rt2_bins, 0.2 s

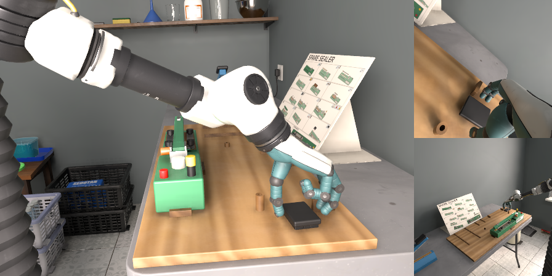R 294 -735 45, 0 1 -100, 67 -74 0, 60, tips 15 10 125, 24 85 125, 6 85 125, -10 40 66, -21 39 60. Base. Camera -212 -908 315, 78 56 -27, 57 -82 -5

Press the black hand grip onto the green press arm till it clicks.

0 128 128 121 128 128 128 95 128 128 128 128 128 128 128 128 128 128 128 128 128 128 128 128 128 128
